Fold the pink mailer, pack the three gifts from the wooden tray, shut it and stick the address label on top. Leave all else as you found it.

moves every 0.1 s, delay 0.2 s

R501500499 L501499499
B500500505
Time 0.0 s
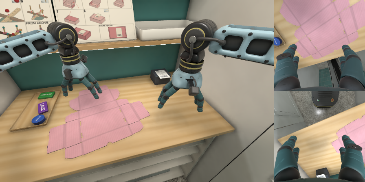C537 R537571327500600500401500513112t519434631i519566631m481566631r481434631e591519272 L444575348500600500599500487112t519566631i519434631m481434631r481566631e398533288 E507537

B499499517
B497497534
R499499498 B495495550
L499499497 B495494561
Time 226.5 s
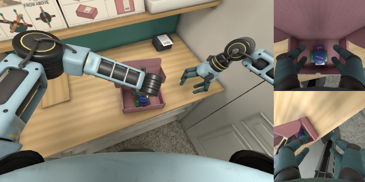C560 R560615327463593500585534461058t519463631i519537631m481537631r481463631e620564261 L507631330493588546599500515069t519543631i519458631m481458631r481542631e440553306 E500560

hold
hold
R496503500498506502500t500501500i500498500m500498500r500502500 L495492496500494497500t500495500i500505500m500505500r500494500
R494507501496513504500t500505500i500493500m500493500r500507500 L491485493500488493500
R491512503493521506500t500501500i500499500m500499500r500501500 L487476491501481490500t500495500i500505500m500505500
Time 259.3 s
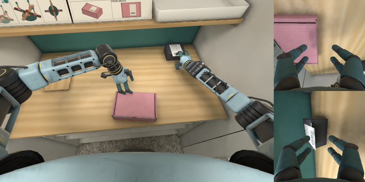C560 R569641396492550586504587450040t519472631i519528632m481528631r481471631e594590278 L488631335531595501506497600052t519534631i519466631m481465631r481535631e407570293 E500560

R498498514t500506500i500494500m500494500r500506500 Lt500488500i500512500m500512500r500488500
R499499513t500506500i500494500m500494500r500506500 Lt500488500i500512500m500512500r500489500
R498499512t500506500i500494500m500494500r500506500 Lt500498500i500503500m500503500r500497500
R499498510t500506500i500494500m500494500r500506500 Lt500496498i500507498m500507498r500493498
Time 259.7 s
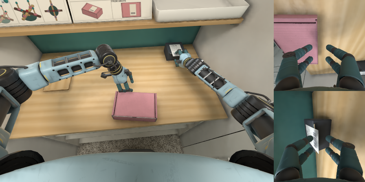C560 R569641401492550586504587450028t519478631i519522632m481523631r481477631e590588283 L488631335531595501506497600026t519520631i519478631m481478631r481522631e407570293 E500560

R499498506t500506500i500494500m500494500r500506500 Lt500497500i500505500m500504500r500496500
Rt500506500i500494500m500494500r500506500
Rt500506500i500494500m500494500r500506500 Lt500501501i500499501m500499501r500501501
Rt500506500i500494500m500494500r500506500 Lt500495499i500508498m500508498r500492498
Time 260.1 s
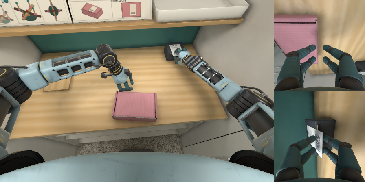C560 R569641404492550586504587450011t519487631i519514632m481515631r481485631e587586286 L488631335531595501506497600013t519515631i519486631m481485631r481515630e407570293 E500560

Rt500506500i500494500m500494500r500506500 Lt500499500i500501500m500501500r500498500
Rt500505500i500494500m500494500r500506500 Lt500496499i500506498m500506498r500494498
Rt500500499i500495500m500494500r500506500 Lt500501501i500497501m500498501r500502501
R499499498t500506497i500492496m500493497r500507497
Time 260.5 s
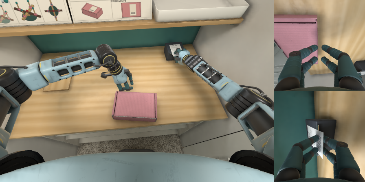C560 R569641404492550586504587450001t519492632i519509632m481509631r481491632e587586286 L488631335531595501506497600008t519513631i519489630m481488630r481512630e407570293 E500560

R500497497t500511495i500486493m500487493r500513493
R500493496t500515493i500482489m500482489r500519489 Lt500501500
R500488493m500484490
R500483490m500485491
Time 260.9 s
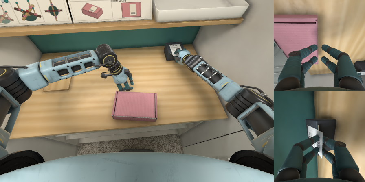C560 R569640404492550586504587450000t519493631i519506631m481506631r481493631e588586286 L488631335531595501506497600011t519514631i519486631m481487631r481513631e407570293 E500560

R501478485i500485491
R501475484
R501475483
R499476481
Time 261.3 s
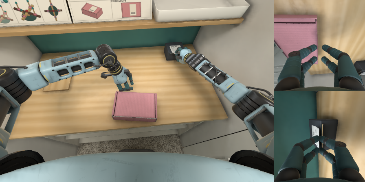C560 R569634401493550586504587450000t519494631i519505630m481505630r481494631e595585282 L488631335531595501506497600011t519514631i519486631m481487631r481513631e407570293 E500560

R489482473500501500500e516503481
R477488463500502500500e512510478
R469492456499502500500e508513478
R467493454499503500500
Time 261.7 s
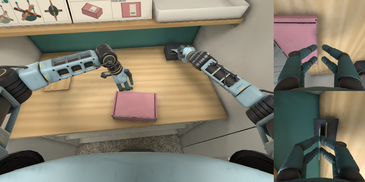C560 R566627391494550586504586450000t519494631i519505630m481505630r481494631e601585275 L488631335531595501506497600011t519514631i519486631m481487631r481513631e407570293 E500560

R466494454499503500500
R466495454499503500500
R466496454499503500500
R466495454498503500500
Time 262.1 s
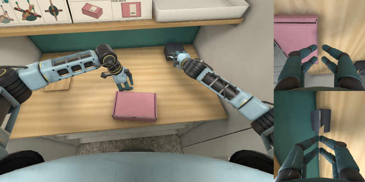C560 R554624375497552586502586448000t519494631i519505630m481505630r481494631e603589268 L488631335531595501506497600011t519514631i519486631m481487631r481513631e407570293 E500560

R466495454498503500500i500484492m500487493r500518490
R466495454498503500500
R465496454499503500500
R465495455499503500500
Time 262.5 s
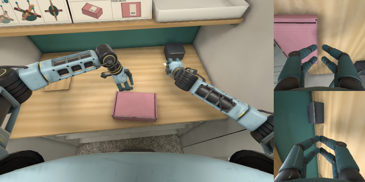C560 R542623359500553585500585447000t519494631i519505630m481505630r481494631e602593264 L488631335531595501506497600011t519514631i519486631m481487631r481513631e407570293 E500560

R466496454499503500500
R466495454498503500500
R465495454498503500500
R466495455499503500500
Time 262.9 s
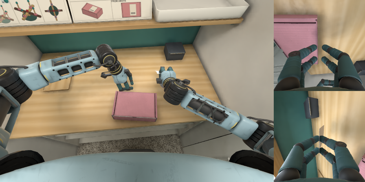C560 R531621343503555584498584446000t519494631i519506630m481505630r481494631e597599262 L488631335531595501506497600011t519514631i519486631m481487631r481513631e407570293 E500560

R471496462499503500500
R478497471
R487498483
hold
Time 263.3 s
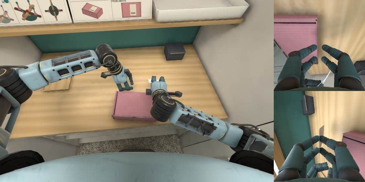C560 R520620329506556583496583444000t519494631i519506630m481505630r481494631e589605261 L488631335531595501506497600011t519514631i519486631m481487631r481513631e407570293 E500560

hold
R500500499
hold
hold
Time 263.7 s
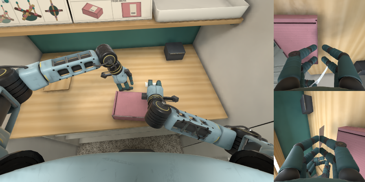C560 R519619327506556583496583444000t519494631i519506630m481505630r481494631e587605261 L488631336531595501506497600011t519514631i519486631m481487631r481513631e407570293 E500560

hold
R500500499
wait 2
B497504500
R500500498 B490514502
B482526503
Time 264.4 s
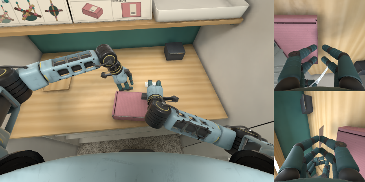C560 R519620327506556583496583444000t519494631i519506630m481505630r481494631e587605260 L488631335531595501506497600011t519514631i519486631m481487631r481513631e407570293 E500560

B476534504
R494498496 B475534504
B481526504
Rm500487494r500518489 B491512502
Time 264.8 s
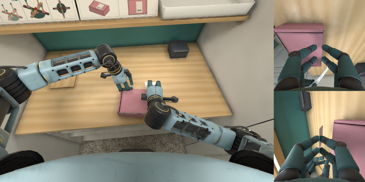C560 R519619327506556583496583444000t519494631i519506630m481505630r481494631e588606261 L488631335532595501506497600011t519514631i519486631m481487631r481513631e407570293 E500560

hold
hold
hold
hold
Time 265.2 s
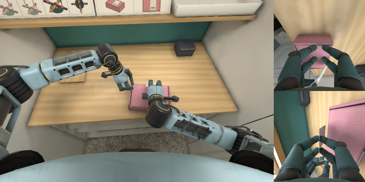C560 R520620328506556583496583444000t519494631i519506630m481505630r481494630e587605260 L489631336531595501506497600011t519514631i519486631m481487631r481513631e407570294 E500560

hold
hold
hold
hold
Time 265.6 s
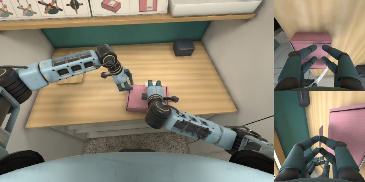C560 R519620327506556583496583444000t519494631i519506630m481505630r481494630e588605261 L488631336531595501506497600011t519514631i519486631m481487631r481513631e408570294 E500560

hold
hold
hold
R498505493 L507500500500500502500
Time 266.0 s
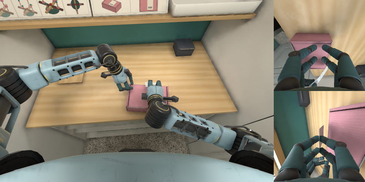C560 R519620327506556583496583444000t519494631i519506630m481505630r481494630e587605260 L488631335531595501506497600011t519514631i519486631m481487631r481513631e407570293 E500560

R498511489499500500500 L515500503501500504500
R498517486 L525501506501500506500
R499518485 L530501507501500507500
R499518486499500500500 L533501507501500508500
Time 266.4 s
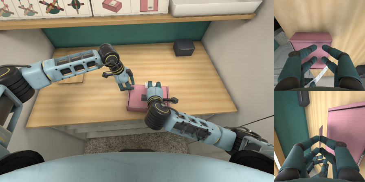C560 R519622325506556582496583444000t519494631i519506630m481505630r481494630e588606259 L491631336529596501506497600011t519514631i519486631m481487631r481513631e413570296 E500560

R499517487 L533501505501500508500
R499516488 L533503503502500508500
R499515489t500513493i500485493 L532505500502500508500
R499516491 L531505498502500508500
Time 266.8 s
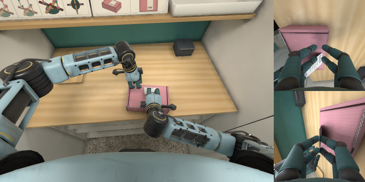C560 R518630320506557582496582443000t519494631i519506630m481505630r481494630e588607256 L504632339518598502507497600012t519514631i519486631m481487631r481513631e427569301 E500560

R499516492 L530506496501500508500
R499514493 L529506495501500507500
R499511495 L526507494501500507500
R500507496 L517508495501500505500
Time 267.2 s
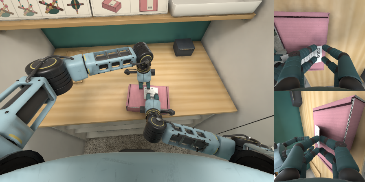C560 R518635318506557582496582443000t519495630i519506630m481505630r481494630e588607254 L513634339509600503507497600012t519514631i519486631m481487631r481513631e443568303 E500560

L508509496501500504500
L501510497
L499510498501500502500
L499509498
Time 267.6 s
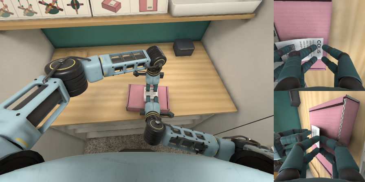C560 R518637317506557582496582443000t519495630i519506630m481505630r481494630e588607253 L519638337502600504507496600012t519514631i519486631m481487631r481513631e450569302 E500560

L499506498500500501500
L500503498
hold
hold
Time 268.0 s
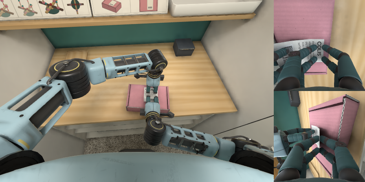C560 R518637317506557582496582443000t519495630i519506630m481505630r481494630e588607253 L519640337500600504507496600011t519514631i519487630m481487631r481513631e452570302 E500560

Rt500510495i500488494m500490495r500514492
Rt500503499i500496499m500497499r500505498
Rt500499500i500501500m500501500r500499500 Li500498501m500499501
Rt500497500i500503500m500503500r500497500 Lm500498501
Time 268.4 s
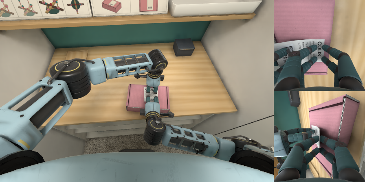C560 R518637317506557582496582443000t519494631i519506630m481506630r481494630e588607253 L519640337500600503508496600011t519514631i519487630m481487631r481513631e452570302 E500560

R499500500t500495500i500505500m500505500r500495500
Rt500491500i500510500m500510500r500491500 Li500498502
Ri500511500m500507500r500493500 Li500497502
Ri500509500m500505501
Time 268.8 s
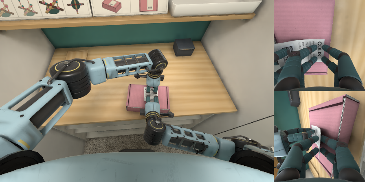C560 R518637317506557582496582443010t519487631i519513631m481513630r481487631e588607253 L519640337500600504508496600011t519514631i519487631m481487631r481513631e452570302 E500560

Ri500506500 L499502499m500498501
hold
R500499498
R500498497 Li500496501
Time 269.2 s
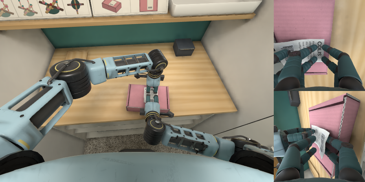C560 R517637317506557582496582443020t519484631i519520631m481516631r481484631e588607253 L519640337500600503508497600011t519514631i519487631m481487631r481513631e452570302 E500560

R500497495i500499500
R499496493 Lm500497500
R499495490i500498500
R499493487i500498500 Lm500499500
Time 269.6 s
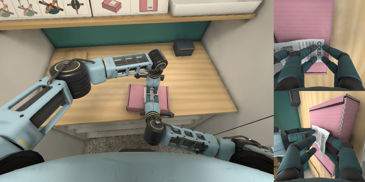C560 R517637316506557582496582443020t519484631i519520631m481517631r481484631e588607253 L519640337501600503508497600012t519514631i519485631m481485631r481513631e452570301 E500560

R499493482499501500500i500497500 Li500499501
R498493476496501500500 Li500500501m500501500
R498494471492500500500i500497499 L499501500i500501501m500502500
R499498469488500501500 L499498499
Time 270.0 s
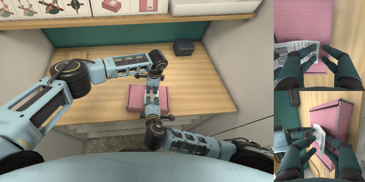C560 R517634310506559580495580441018t519484631i519518632m481517631r481484631e588608251 L519640337500600503508497600015t519514631i519483632m481485631r481513631e452570301 E500560

R502502469485500501500 L498494497i500503500
R504508472484500501500 L497493482i500503500
R505511475483500501500 L497495468i500502499
R505511479485501501500 L497503470
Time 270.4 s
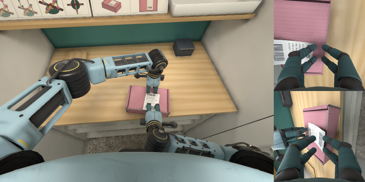C560 R518636299505573568495568427016t519484631i519516631m481516631r481484631e589608247 L519638334500600504507496600013t519514631i519485632m481486631r481513631e450569302 E500560

R504509484488501501500 L498510482
R502506490492500500500 L499510493
L500505499
L500498500
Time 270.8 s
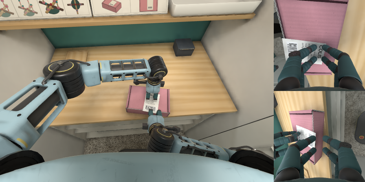C560 R519639294504581558494558419016t519484631i519516631m481516631r481484631e590608245 L518641328501600504507496600011t519514631i519487631m481487631r481513631e447571302 E500560

R500500500 L499494497
L498493482
L497495467
L497503469
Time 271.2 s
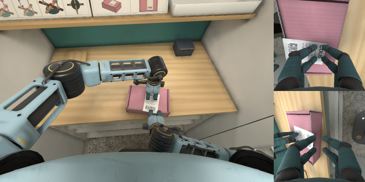C560 R519639294504582557494557418016t519484631i519516631m481516631r481484631e590608245 L518639324501600504507496600012t519514631i519486631m481486631r481513631e446570302 E500560

L498509482
L499510495
L499504500
L499496500
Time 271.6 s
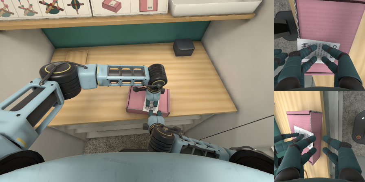C560 R519639294504582557494557418016t519484631i519516631m481516631r481484631e590608246 L518641319501600504508496600011t519514631i519487631m481487631r481513631e444572302 E500560

L499490500
L500489500
hold
hold
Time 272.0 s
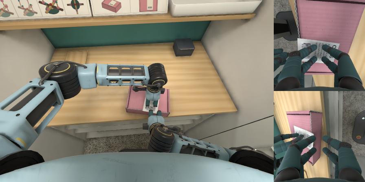C560 R519639294504582557494557418016t519484631i519516631m481516631r481484631e590608245 L518639319501600504508496600012t519514631i519486631m481486631r481513631e443571302 E500560

hold
hold
R507497499t500494500i500507500m500506500r500494500 L495493502t500506500i500494500m500494500r500507500
R514494498t500484500i500517500m500516500r500484500 L490487505t500516500i500484500m500484500r500517500
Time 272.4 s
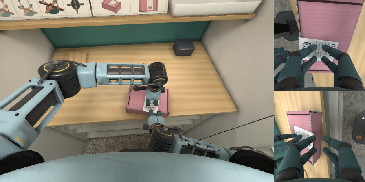C560 R519639294504582557494557418016t519484631i519516631m481516631r481484631e590608245 L518638319501600504507496600012t519514631i519486631m481486631r481513631e443571302 E500560

R519491497 L479480509500500498500
R519492497 L469478511500500495500
R513494498r500495500 L459479513499500491500
L452482514499500489500
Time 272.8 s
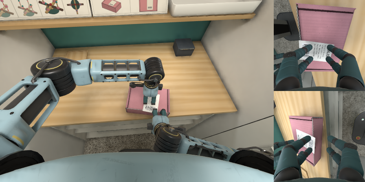C560 R525637293504582557494557418046t519469631i519531631m481531631r481470631e596604244 L511632322503600504507496600041t519529631i519472631m481472631r481529631e435568303 E500560

L448484514499500487500
L449485513499500487500
L455487512499500489500
L465489509499501492500
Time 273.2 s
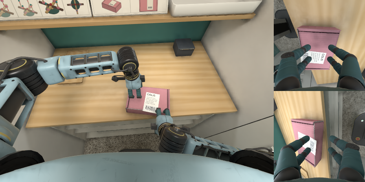C560 R527636293504582557494557418049t519468631i519533631m481532631r481468631e598603244 L493625327520598503507496600043t519530631i519470631m481470631r481530631e414566298 E500560

L479493505499500495500
hold
L498499500
hold
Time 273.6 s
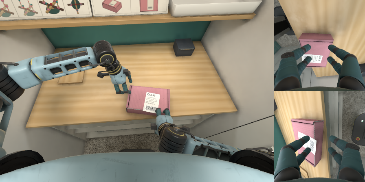C560 R527636293504582557494557418049t519468631i519533631m481532631r481468631e598603244 L486623330526596502507496600044t519530631i519470631m481470631r481530631e404566293 E500560

hold
hold
hold
L512504496501502504500
L525509493501503507500
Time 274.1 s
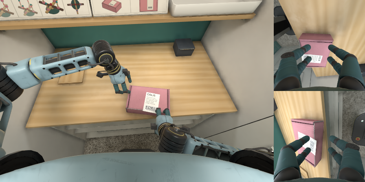C560 R527636293504582557494557418049t519468631i519533631m481532631r481468631e598603244 L486623330526596502506497600044t519530631i519470631m481470631r481530631e404566293 E500560

L538514490502504511500
L545516489502504513500
L548518488502505514500
L548518487502505513500
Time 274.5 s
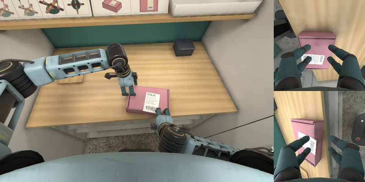C560 R527636293505582557494557418049t519468631i519533631m481532631r481468631e598603244 L497628327515599502511496599044t519530631i519470631m481470631r481530631e417567299 E500560

L544517488502505510500
L539516489502505506500
L531517492501504503500
L525517494501503500500
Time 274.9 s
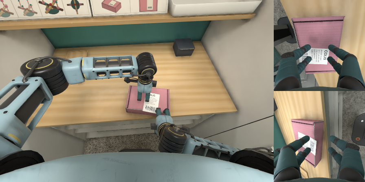C560 R527636293504582557494557418049t519468631i519533631m481532631r481468631e597603244 L514635323501600503519497598044t519530631i519470631m481470631r481530631e438569303 E500560

L515514496
L506510498
hold
L498502499500500500500
